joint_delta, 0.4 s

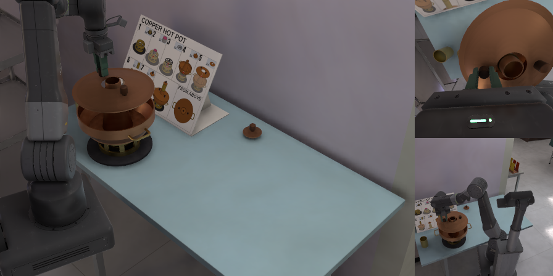R joints -64 30 86 -1 67 53, 329 388 267, 0 -4 -100, 19 -98 4, 24. Torso joints 491. Base. Camera -101 -1224 1262, 35 71 -61, 89 -45 0

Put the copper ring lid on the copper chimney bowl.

R497547535493425508477 B500500500
